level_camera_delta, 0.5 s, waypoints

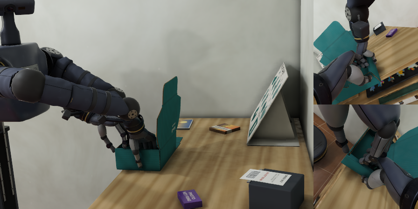R -84 487 1338, 4 99 -16, 28 14 95, 8, tips 16 37 121, 22 60 125, 4 59 123, -13 60 120, -28 60 109. L -156 428 1367, 34 93 -13, -90 36 25, 32, tips 15 -23 125, 21 -68 126, 4 -71 126, -12 -71 121, -27 -74 109. Base. Camera 510, -1 21 98, 100 6 0

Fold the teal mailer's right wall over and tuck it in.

R499498501500500500519t500489503i499507501m500510502r501508501l500511500 L502468556508503515511t500504500i500494500m500497500r499497500l499498500 B500500500
